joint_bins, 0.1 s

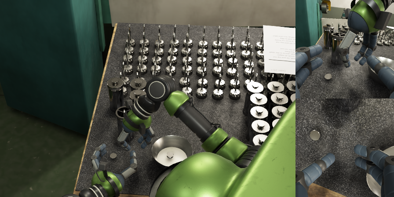R joints -9 21 92 36 -89 119, 617 -69 66, 10 2 -99, -24 -97 -5, 31, tips 0 -25 145, 12 23 146, -12 24 147. L joints 2 6 86 89 -93 3, 587 20 118, 63 -78 -2, -78 -63 0, 72, tips 0 45 145, 12 -44 147, -12 -44 147. Torso joints 580. Camera -161 511 1157, 57 -46 -68, -64 -77 -1

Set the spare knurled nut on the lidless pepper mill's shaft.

126 134 118 128 129 129 63 128 128 128 128 128 128 128 128 128 128 128 128 128 128 128 147 128 128 128 128 128 128 128 128 128 128
